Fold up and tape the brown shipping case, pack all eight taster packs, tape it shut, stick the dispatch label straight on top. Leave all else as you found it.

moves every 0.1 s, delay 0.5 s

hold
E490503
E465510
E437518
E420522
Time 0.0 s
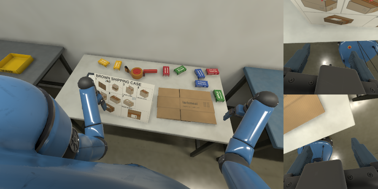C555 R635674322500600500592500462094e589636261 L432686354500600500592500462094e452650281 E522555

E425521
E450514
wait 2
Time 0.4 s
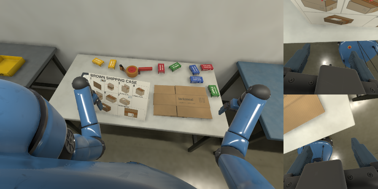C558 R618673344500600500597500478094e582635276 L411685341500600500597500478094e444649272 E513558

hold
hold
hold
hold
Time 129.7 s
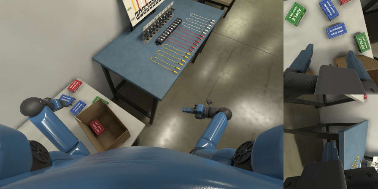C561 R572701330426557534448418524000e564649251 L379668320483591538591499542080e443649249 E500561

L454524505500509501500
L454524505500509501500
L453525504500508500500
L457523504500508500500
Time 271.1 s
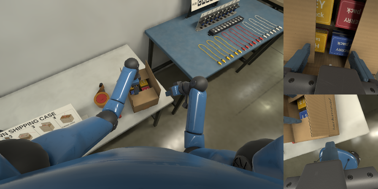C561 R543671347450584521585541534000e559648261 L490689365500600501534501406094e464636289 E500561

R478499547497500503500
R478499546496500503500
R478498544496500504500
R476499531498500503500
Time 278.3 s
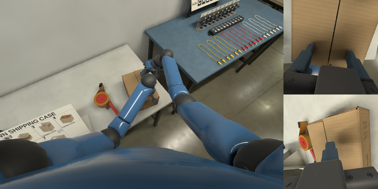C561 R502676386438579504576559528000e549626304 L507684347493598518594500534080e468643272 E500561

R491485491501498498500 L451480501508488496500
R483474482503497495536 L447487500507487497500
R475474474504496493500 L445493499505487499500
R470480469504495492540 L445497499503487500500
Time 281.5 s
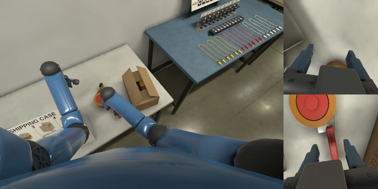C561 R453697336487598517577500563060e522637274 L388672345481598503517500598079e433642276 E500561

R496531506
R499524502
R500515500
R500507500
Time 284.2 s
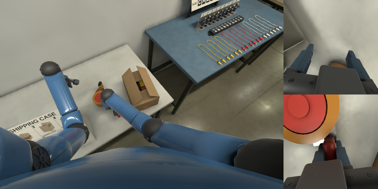C561 R450706339487598516577499563026e517632278 L388672345481598503517500598079e433642276 E500561

R500498500501500502500
hold
R501494501500502502500
R501487503499504503500
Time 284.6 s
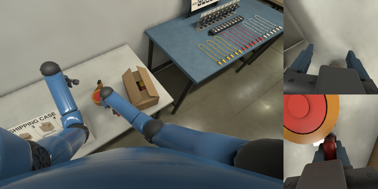C561 R450704339488598516577499563026e517633278 L388672345481598503517500598079e433642276 E500561

R503479504497506505500
R505471506495508507500
R506463509493510509500
R507455511491513511500
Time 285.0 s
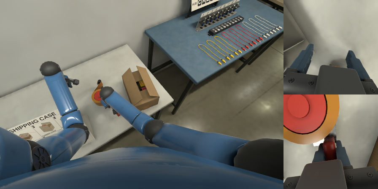C561 R450702340486598516579501561026e517633278 L388672345481598503517500598079e433642276 E500561

R508449512490515511500 L513497500501504500500
R508447512490515511500 L534493502502513500500
R508447513490515512500 L548490504503519501500
R508446513490515512500 L552489504504520502500
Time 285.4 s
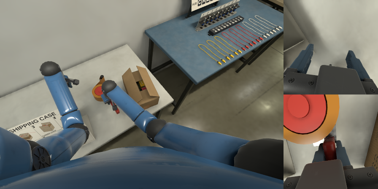C561 R453688343477597509586516549026e521634280 L388672345481598503517500598079e433642276 E500561

R508446513490515512500 L552489504505520502500
R508447513490515512500 L552489504505520502500
R508447514490515512500 L552489504504520501500
R509448515490515511500 L551490504504520501500
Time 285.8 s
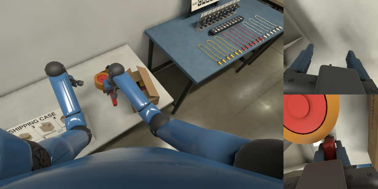C561 R456668348464593501590534527026e525632286 L401669346481598509534498594079e438644272 E500561

R514450517490515511500 L552490504504520501500
R521455520490515512500 L553489505504520500500
R530465523490515512500 L553489504503519500500
R538476526491514512500 L553490503503519501500
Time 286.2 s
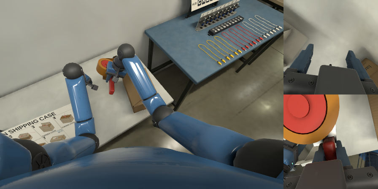C561 R460642355446584496584554495026e527628294 L427664348483596523564493576079e445647266 E500561

R542486527491515511500 L553490504503520501500
R544493527490515511500 L553489504502520500500
R544496527490515511500 L552489503502519500500
R544497528490515511500 L552489502502519501500
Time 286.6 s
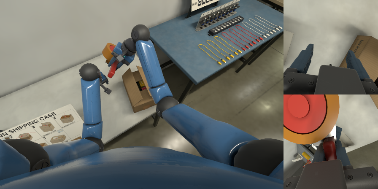C561 R469626363433575497572563470026e533624302 L448660350489594531582491556079e450647264 E500561

R545497527491515511500 L553489502501520501500
R546497527491516511500 L553489502501520501500
R546498525491515510500 L552489502500519501500
R547499524490515510500 L552490502500519501500
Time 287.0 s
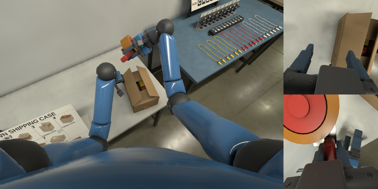C561 R488622375421562502550566444026e546625305 L471655352498593537595491529079e455646266 E500561

R548500523490515511500 L552490502500519501500
R548500522491515511500 L552489501499519502500
R549500521491516510500 L552489501499519502500
R550501520490515510500 L552489500498519502500
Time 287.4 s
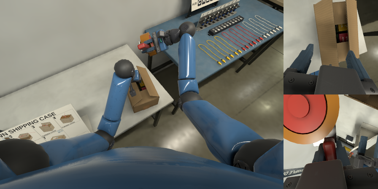C561 R508621387413549512524561425026e558624306 L495650353507593537600493499079e463644273 E500561

R550502520490515510500 L552489500498520503500
R550503520490516510500 L551489500497520504500
R550503519490515511500 L538492500497514503500
R550503519491515511500 L517496500499506501500
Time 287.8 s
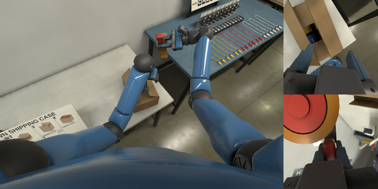C561 R530622398411537526495549413026e568623307 L518646353514593533595496470079e474638280 E500561

R546502518491514509500
R538501515492512507500 L498499499
R529500511494510505500
R521500508496507504500
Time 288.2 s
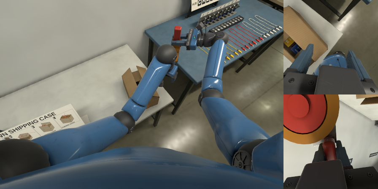C561 R553624407413527541467530411026e578619307 L539642354517596524584499445079e486629288 E500561

R513499505498504503500
R506499501
hold
hold
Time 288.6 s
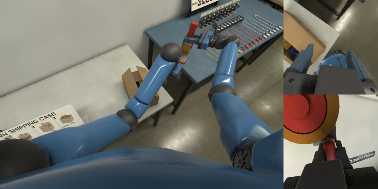C561 R572625414419523555447513416026e586614309 L540642354517595524583499444079e487628288 E500561

R499498499500500499500
R499498499
hold
hold
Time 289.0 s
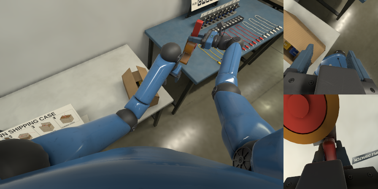C561 R575626415420522556445510417026e587613310 L540642354517595524583499444079e486629288 E500561

hold
R500498498 L500499498
hold
hold
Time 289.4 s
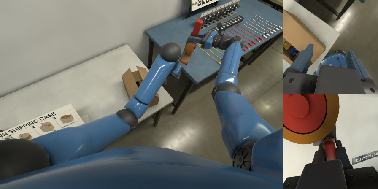C561 R574626415420522556445510417026e587613310 L540642354517595524583499444079e486629288 E500561

hold
B500499502
B499495507
B497489515
B496483524
B495478532
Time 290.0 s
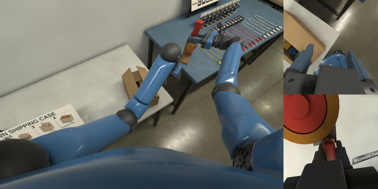C561 R575626415420522556445510417026e587613309 L540642354517595524583499444079e487629288 E500561

B494473539
B492468546
B492464552
B492461557
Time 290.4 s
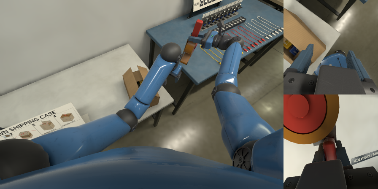C561 R575626415420523556445510417026e588613310 L541642353517595524583499444079e488629287 E500561

B491457562
L500499500 B491454566
B491453568
B491452569
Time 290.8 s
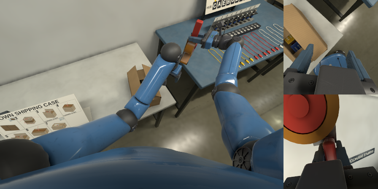C561 R575626415420522556445510417026e588613311 L541642354517595524583499444079e487629287 E500561

B490451570
B490451571
B490453569
B491455566
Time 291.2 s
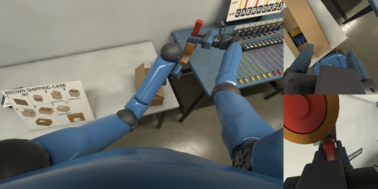C561 R575625415420522556445510417026e588613311 L540642354517595524583499444079e488629287 E500561

B491456563
B492459560
B492463555
B493467548
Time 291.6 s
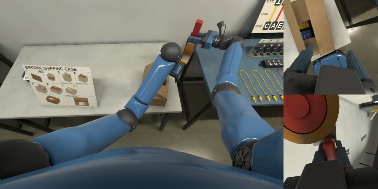C561 R574625415420522556445510417026e588613311 L540642354517595524583499444079e487629287 E500561

B493470542
B494476536
B495481528
B497486520
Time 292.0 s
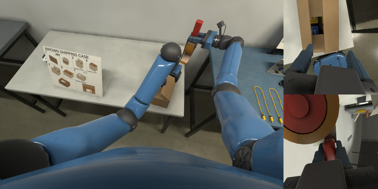C561 R574625415420522556445510417026e587613311 L540642354517595524583499444079e487629287 E500561

B498492511
hold
hold
R498498499501500499500
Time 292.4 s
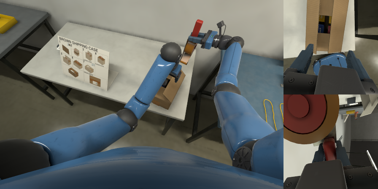C561 R574626415420522556445510417026e587613310 L540642354517595524583499444079e486629288 E500561

R499498499
hold
hold
hold
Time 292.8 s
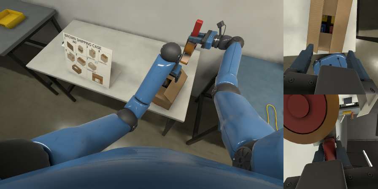C561 R574626415420522556445510417026e587613309 L540642354517596524583499444079e486629288 E500561

hold
hold
R499499499 L499500499
R500504499e500506500 L500505499e500506500
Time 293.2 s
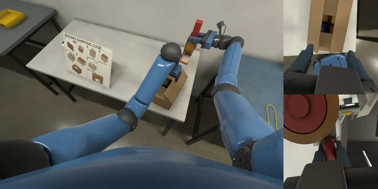C561 R574626415420523556445511417026e587613309 L540642354517595524583499444079e487629288 E500561

R500513499e500515500 L500514499e500515500
R500520499e500520500 L500521499e500521500
R500523500e500521500 L500524500e499522499
R500524500e500520500 L500524500e499522499
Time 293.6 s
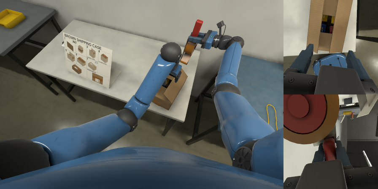C561 R574626415420523556445511417026e587613309 L540642354517595524583499444079e487629288 E500561

R500520499e500520500 L499521499e500521500
R500516499e500520500 L499518499e500520500
R500512499e500520500 L500513499e502518502
R500505499e500513500 L500505499e502511502
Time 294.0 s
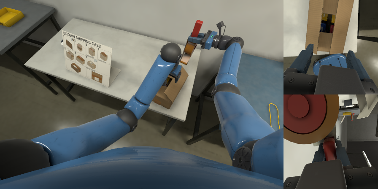C561 R574627415420523556445511417026e587613309 L540643354517596524583499444079e486629287 E500561

hold
hold
hold
hold
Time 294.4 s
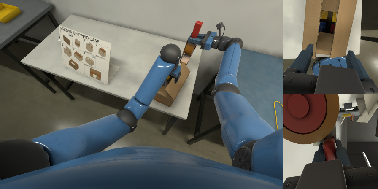C561 R575627415420523556445511417026e587614309 L540643354517596524583499444079e486630288 E500561

R495498501 L495519500497500502500
R491498503 L491537501494499505500
R489498503500499500500 L490541501494499505500
R490498503 L492537500496499503500
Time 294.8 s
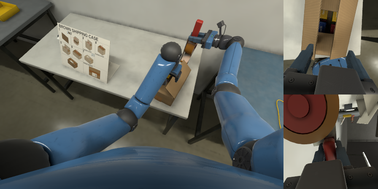C561 R575626415420523556445511417026e587613309 L540641354517595524583499444079e487628288 E500561

R494498501 L496533499
L498531499
L499527499
L499523499
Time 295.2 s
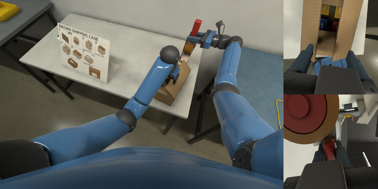C561 R572625416420523556445511417026e586613310 L538652354512597519584500445079e484630287 E500561

L500516499
hold
hold
R500499501
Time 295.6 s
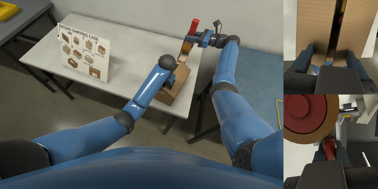C561 R570625417420523555445511417026e586613311 L537666355511598517584500446079e482632285 E500561

hold
hold
R500500502
hold
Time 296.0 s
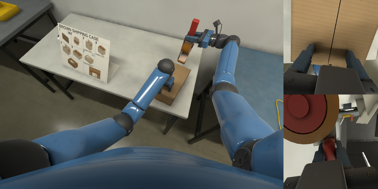C561 R570625417420523555445511417026e586613311 L537669355511598517584500446078e482633285 E500561

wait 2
R500512500498500501500
R499524499496500503500
R498524496497500503500
R497517494498500501500
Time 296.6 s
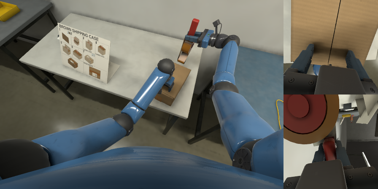C561 R570625417420523555446511417026e586612311 L537669355511598517584500446078e482633285 E500561

R494508491498500500500
R492501488
R492500488
R493499490
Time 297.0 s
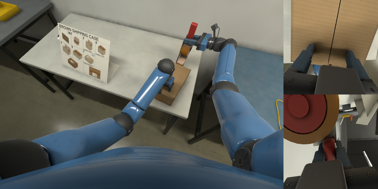C561 R569633416419522554445505416026e586612311 L537669355511598517584500446078e482633285 E500561

R493493491500499501500
R493487491501500501500
R493483489502500499500
R491482487504500497500
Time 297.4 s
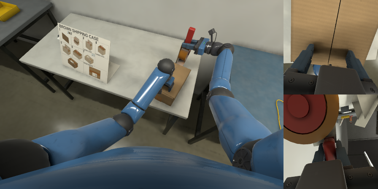C561 R567635412420523555445506417026e583620306 L537669355511598517584500446078e482633285 E500561

R489483485506499496500
R487484482508499496500
R485487478510500495500
R483490476510500494500
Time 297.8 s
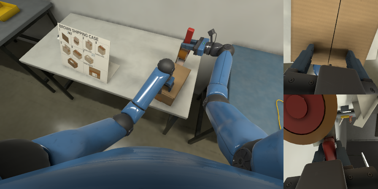C561 R564630408420523556446513417027e581625301 L537669354511598516584500446078e482633285 E500561

R483494476508499495500
R485499477507499495500
R485502478505500497500
R485503479503500499500
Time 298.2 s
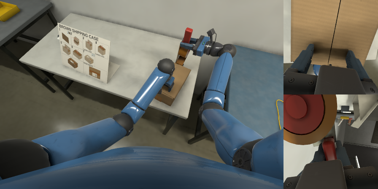C561 R558623399423521560448535422027e576632293 L537669355511598517584500446078e482633285 E500561

R486503480
R487502481 L499507499499500501500
R487502481
R487502481 L499505499499501500487
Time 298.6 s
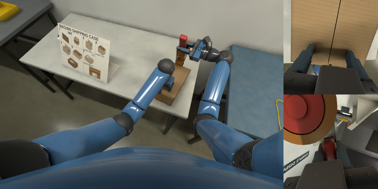C561 R552622390425520563451547426027e571639283 L537669355511598517584500446078e482633285 E500561

R488502483 L497497501496502495500
R489502484 L495489503493503490472
R489502486499499500500 L493487508492503487500
R490503488500499500500 L492489513491503486472
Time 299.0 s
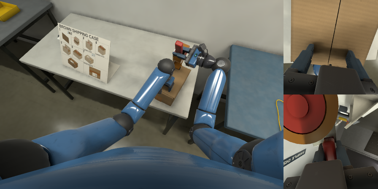C561 R545622379425520563452549427026e567644275 L537669355511598516584500445078e482633285 E500561

R492503488500500500500 L492495516491503487500
R492503488500500500500 L492498518492503487483
R492503488500500500500 L491499519492503487500
R492503488500500500500 L491501519491502487488
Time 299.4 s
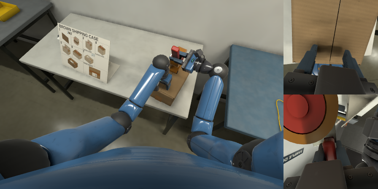C561 R540622372424520563452549427026e564646268 L534665357526596505580482443044e479632288 E500561

R492503488 L492504516492502488500
R491503486500499500500 L494508512493503489493
R486505479503499498500 L498514506494502490500
R481507471505500496500 L500517501496501492500
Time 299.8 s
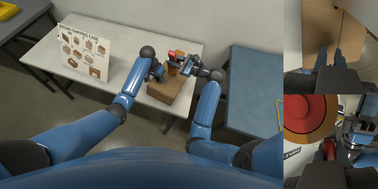C561 R537622367425519563453551428026e562648262 L531664364543590493572461443020e473628297 E500561

R476510463508500495500 L500513498498500496500
R473513459510500494500
R474515460510500493500
R475515463510499493500
